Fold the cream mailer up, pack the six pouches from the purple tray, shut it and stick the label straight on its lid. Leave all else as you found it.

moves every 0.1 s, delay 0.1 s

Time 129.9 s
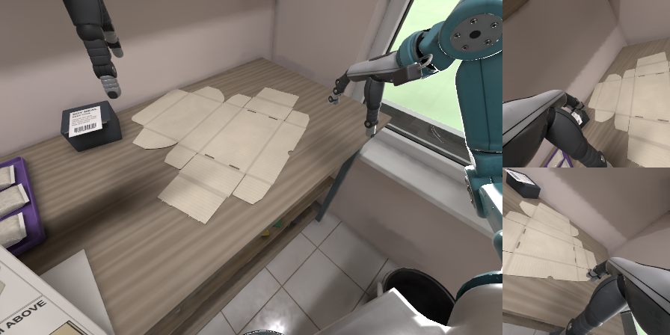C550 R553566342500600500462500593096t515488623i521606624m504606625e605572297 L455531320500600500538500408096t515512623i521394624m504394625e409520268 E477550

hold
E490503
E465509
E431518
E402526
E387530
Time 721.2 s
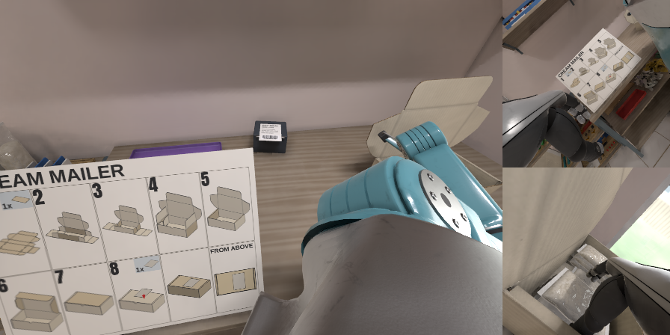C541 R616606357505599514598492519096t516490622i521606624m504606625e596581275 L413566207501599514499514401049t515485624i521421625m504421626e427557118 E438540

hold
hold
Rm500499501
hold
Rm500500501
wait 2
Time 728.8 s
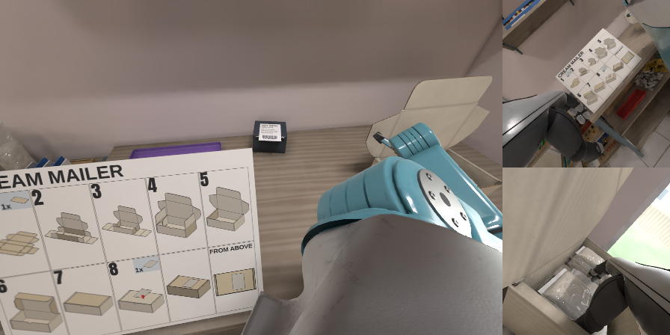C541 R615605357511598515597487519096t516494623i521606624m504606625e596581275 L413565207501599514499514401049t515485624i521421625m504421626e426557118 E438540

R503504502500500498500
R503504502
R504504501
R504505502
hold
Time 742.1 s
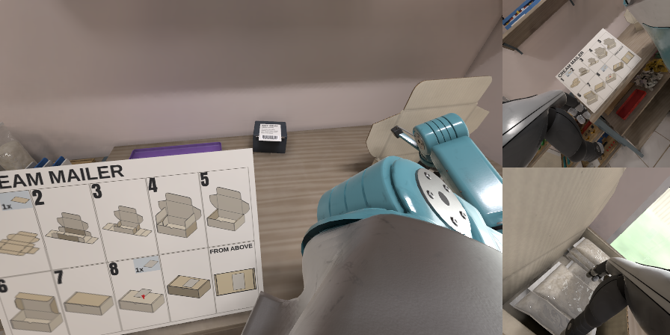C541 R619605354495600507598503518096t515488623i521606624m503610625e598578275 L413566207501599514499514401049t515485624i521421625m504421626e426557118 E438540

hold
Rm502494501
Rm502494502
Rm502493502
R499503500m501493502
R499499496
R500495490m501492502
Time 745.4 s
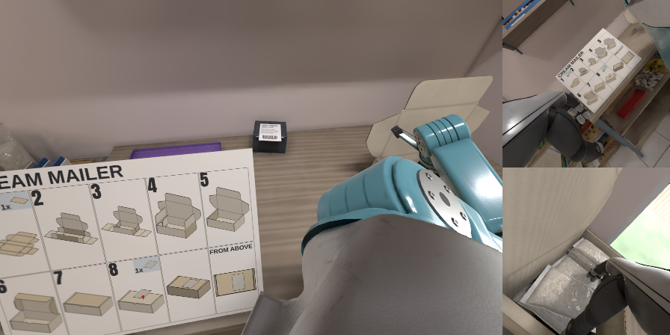C541 R616604353496599511598502519096t515489623i521606624m506605625e597580273 L413565207501599514499514401049t515485624i521421625m504421626e426557118 E438540

R486500500
R485501499t500497499m499501500
R485501498
R485500497t500496499e500500500
R486500497
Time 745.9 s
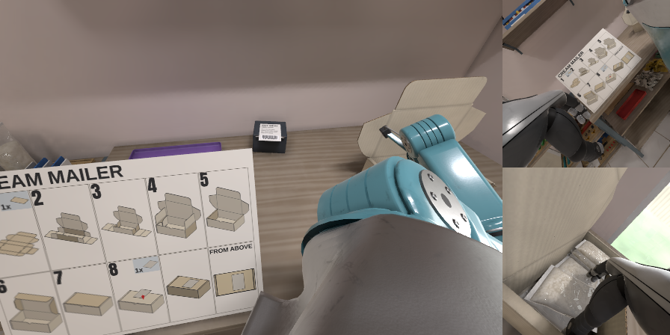C541 R609604352496599512598502519096t515490624i521606624m504606625e596581274 L413565207501599514499514401049t515485624i521421625m504421626e426557118 E438540

R491500498t500495498
R497499500
R503494500
R506489500
R505484499t500499500
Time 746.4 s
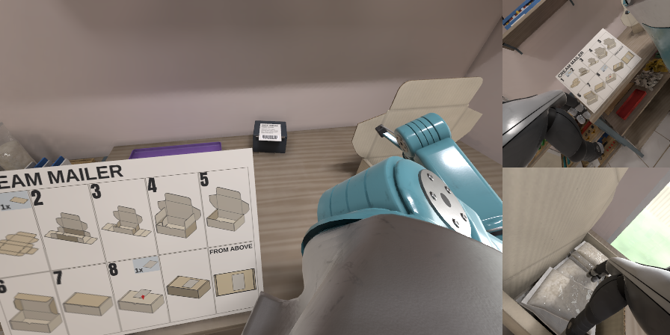C541 R607602352496599512598502519096t515486622i521606624m504606625e596581274 L413565207501599514499514401049t515485624i521421625m504421626e426557118 E438540

R503481499t500502501
R501487500
hold
hold
hold
R504481499502495499500t500505501i500490501m500494500
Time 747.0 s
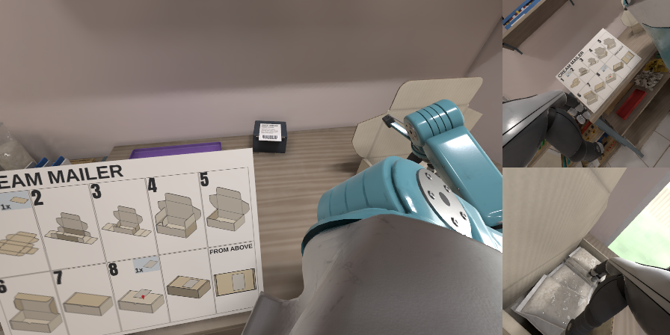C541 R608596352496599512598502519096t515488623i521606624m504606625e598578276 L413565207501599514499514401049t515485624i521421625m504421626e426557118 E438540

R507465498505489498500t500511501i500485501m500489500
R507470498507486498500t500512501i500486501m500488500
R506483499508485500500t500513500i500488500m500488500
R504492501509484501500t500512500i500488500m500488500
R503497501509484501500t500513500i500489500m500488500e492507477
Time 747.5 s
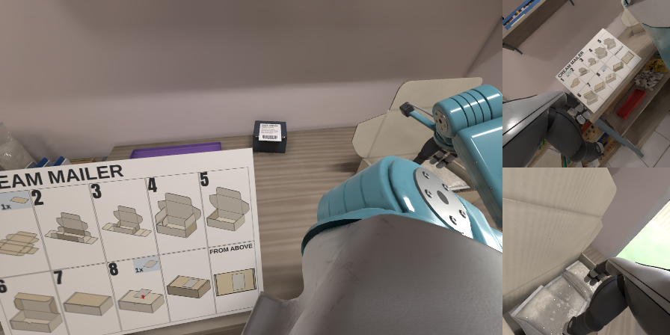C541 R611585351495598520593497537075t515501624i521589626m504593625e598576270 L413565207501599514499514401049t515485624i521421625m504421626e426557118 E438540

R503499501509484501500t500513500i500490500m500488500
R503499501510484502500t500511500i500495500m500489500
R503499501510484502500t500503500i500496500m500495500
R504499501510484501500t500502500m500496500
R504499501510485501500i500497500m500499500
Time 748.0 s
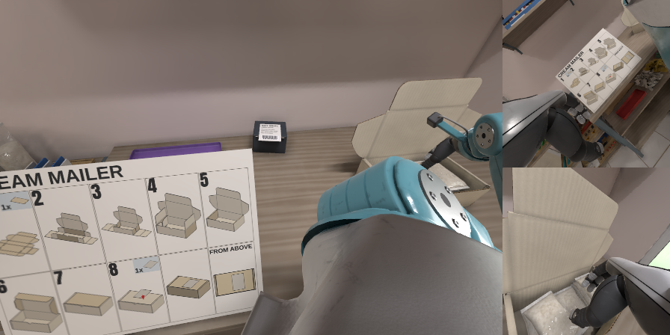C541 R612583353485593533578491562043t515518624i521576625m504576625e593581260 L413566207501599514499514401049t515485624i521421625m504421626e426557118 E438540

R503499501509485502500t500510499i500493499m500496499
R503499501509484502500t500501500i500499500m500499500
R504499501509484501500i500502500
R504499502510484501500t500497500
R504499502509484502500t500499500m500501500
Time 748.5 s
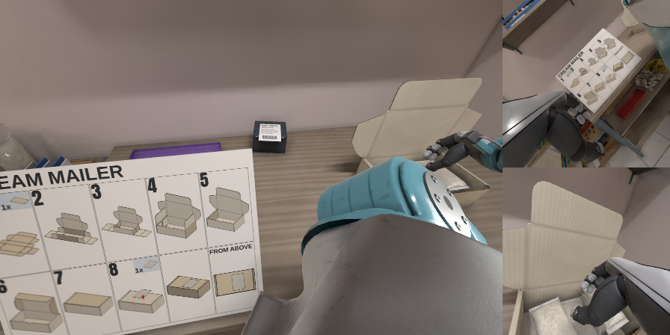C541 R613583353472587542559481578036t515522624i521571625m504573625e590585257 L413566207501599514499514401049t515485624i521421625m504421626e426557118 E438540

R504499502509485502500
R504499502509485501500
R503500502509484501500
R503499502509484501500
R504499503509484501500
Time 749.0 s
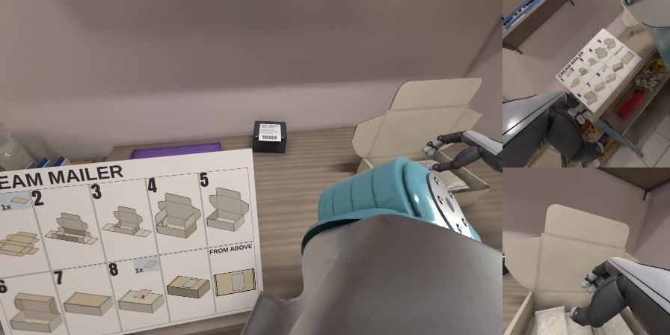C541 R615582355456577546533466588040t515519624i521574625m504575625e590587262 L413566207501599514499514401049t515485624i521421625m504421626e426557118 E438540

R504499503509484501500
R504499503509485502500
R503500503509485502500
R503500503509484501500
R504499503509484501500
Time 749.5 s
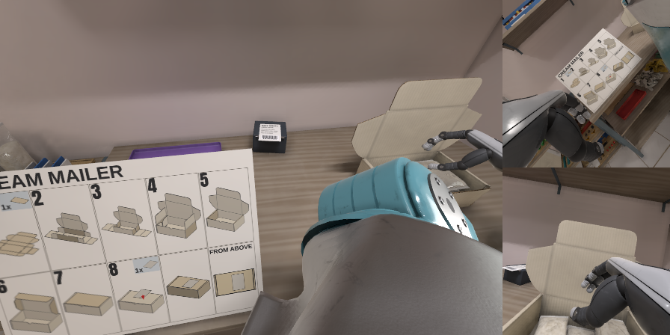C541 R616581356442569544510453588040t515519624i521574625m504575625e593585273 L413566207501599514499514401049t515485624i521421625m504421626e426557118 E438540

R504499503509484501500
R503499503508485501500
R501499502505491501500
hold
hold
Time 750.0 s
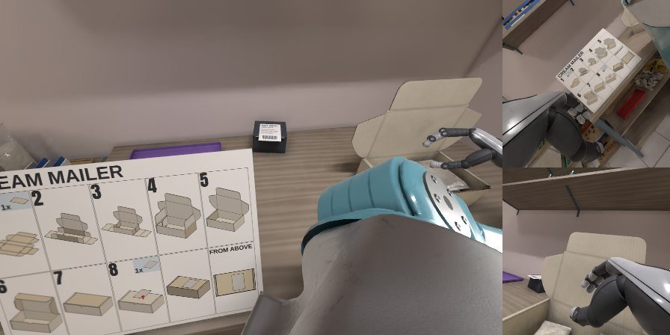C541 R617580357429560536487438578040t515519624i521574625m504575625e598578286 L413566207501599514499514401049t515485624i521421625m504421626e426557118 E438540

L500499500
R501497500e502496497 L501495500e501495499
R501490499e503491496 L501489499e502488499
R501483499e503487496 L501481499e503481499
R501478500e504483496 L501475500e502478501
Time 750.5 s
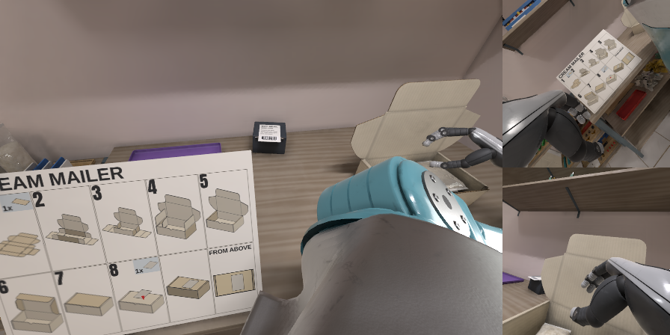C541 R616579357429560536487439578040t515519624i521574625m504575625e598578286 L412565207501599514499514401049t515485624i521421625m504421626e426557118 E438540

R501473500501500500500e505481496 L500472500500500501500e500477503
R500473500e505482496 L500474500e500479503
R500477500e504483496 L500478500e501481502
R500480500e503484496 L500480500e502482502
R500480500e503483497 L499479500e502482502
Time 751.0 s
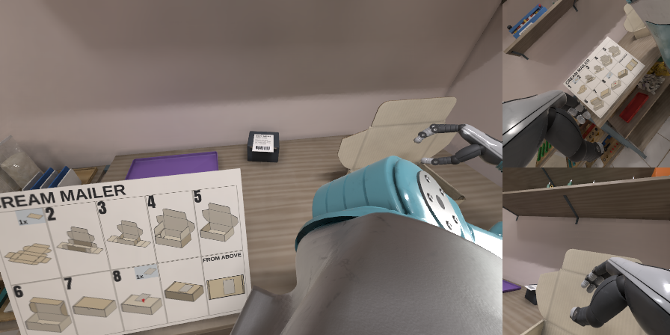C541 R612579360429560536487438577040t515519624i521574625m504575625e595580286 L408564210500599514499514401049t515485624i521421625m504421626e422556121 E438540

R499478500e503482497 L499478500e501481502
R499477500e503482497 L500478501e501480503
R500478500e503482497 L500479501e502480502
R500482500e502483497 L499484500500500499500e503481500
R499489500499500500500e501488498 L499491500e504487500
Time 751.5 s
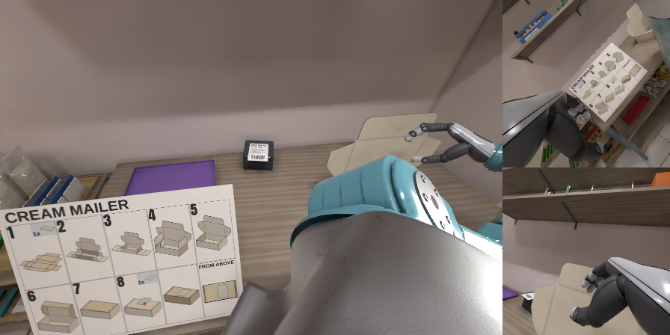C541 R607579362429560536487438577040t515519624i521574625m504575625e592584287 L403564213500599514499514401049t515485624i521421625m504421626e418559125 E438540

Re500495499 L499497501
hold
hold
hold
hold
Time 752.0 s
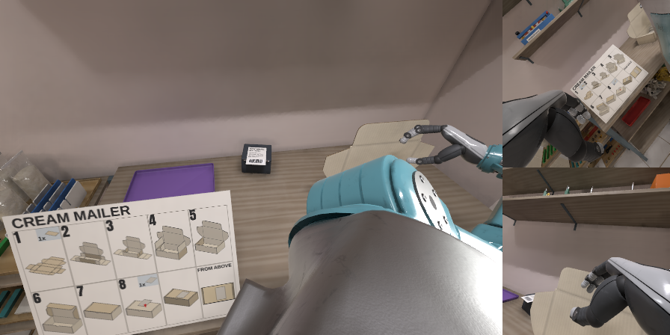C541 R606581363429560536487439578040t515519624i521574625m504575625e591585287 L401566213501599514499514401049t515485624i521421625m504421626e417561126 E438540

R500499501
R498499501 B499499498
R495500502500499500500 B498498497
R493501502 B498498495
R490500503500499500500 B498498494
R487499504500498500500 B497497492
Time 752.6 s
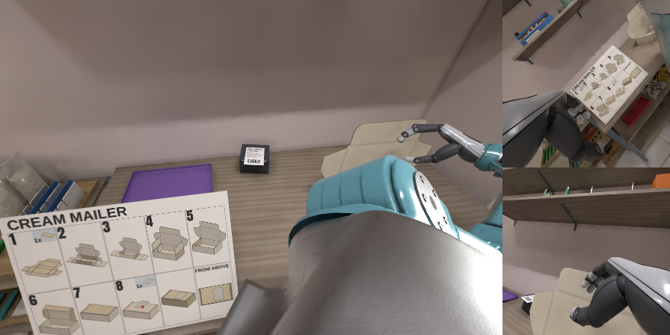C541 R604581364428560535487439578040t515519624i521574625m504575625e590586287 L401566213501599514499514401049t515485624i521421625m504421626e417560126 E438540

R485500505500498500500 B496496491
R483501505500498500500 B495495489
R480500505500497500500 B495495487
R478499505501497500500 B495495486
R475500506501497500500 B494494485
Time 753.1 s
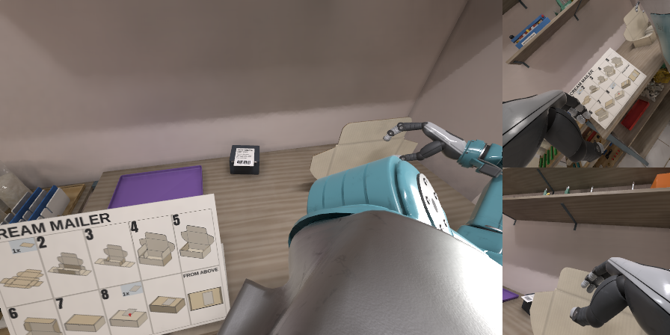C541 R595581366427561532483439577040t515519624i521574625m504575625e588589287 L401566213501599514499514401049t515485624i521421625m504421626e417560126 E438540

R473500506500497500500 B493493483
R472500507500496501500 B493493482
R471500506500496501500 B492492481
R468500505500496500500 B492492480
R467500506500496500500 B492492479
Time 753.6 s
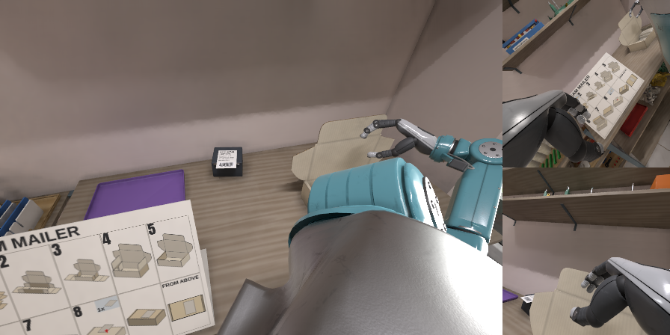C541 R580581370425560528478438576040t515519624i521574625m504575625e583594288 L401566213501599514499514401049t515485624i521421625m504421626e417560126 E438540

R465500506500495500500 B491492479
R464500505500495500500 B491491478
R463500504500495500500 B491491477
R462500504500495500500 L500500500 B491491477
R462500503500495501500 B490490477
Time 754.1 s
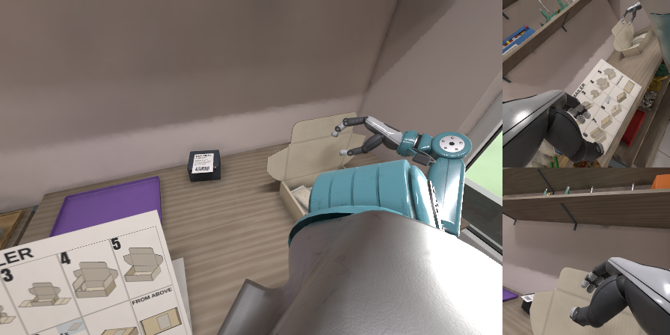C541 R561581372424561521472439574040t515519624i521574625m504575625e578599290 L401566213501599514499514401049t515485624i521421625m504421626e417560126 E438540

R462499502500495501500 B490490476
R462500502500495500500 B490491476
R461500501500495500500 B490491476
R461500500500496500500 B491491477
R462500499500496500500 B491491477
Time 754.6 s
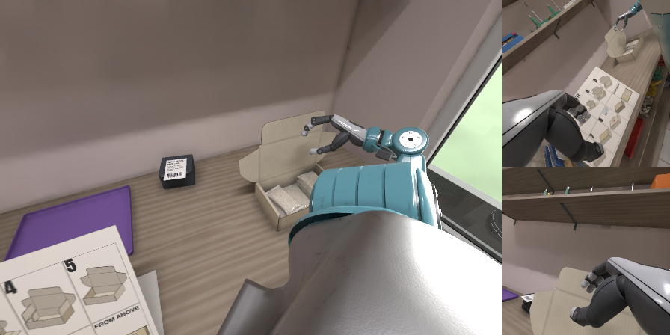C541 R540581373422561514465439571040t515519624i521574625m504575625e573603292 L401566213501599514499514401049t515485624i521421625m504421626e417560126 E438540

R463500499500495500500 B491491477
R464500498500495501500 B491491477
R465499498500496501500 B491491478
R466500497500496500500 B491491479
R468500497501496500500 B492492480
